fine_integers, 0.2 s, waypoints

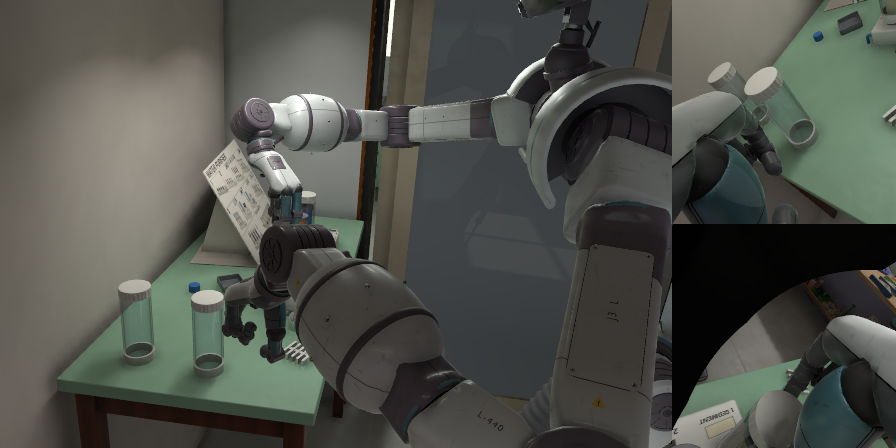R 624 -162 205, -2 -2 -100, -69 73 0, 33, tips 21 21 153, 22 94 154, 9 54 91. L 562 251 133, 0 0 -100, -85 53 0, 18, tips 24 -31 133, 25 -86 136, 9 -54 93. Base. Camera 315 1028 663, 15 -93 -34, -98 -18 6
62411,-16214,20535,11503,-28942,194,3297,2063,2069,15301,2159,9371,15430,895,5440,9055,56215,25122,13330,15201,-27475,30,1810,2394,-3133,13334,2547,-8565,13552,888,-5400,9290,0,0,0

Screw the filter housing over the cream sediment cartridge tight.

62442,-16464,20534,4706,-30842,27,1708,2336,4966,14701,2549,6636,14853,895,5440,8655,56164,25054,13397,15208,-27486,9,1830,2436,-3122,13332,2523,-8507,13477,890,-5402,9302,3,0,0
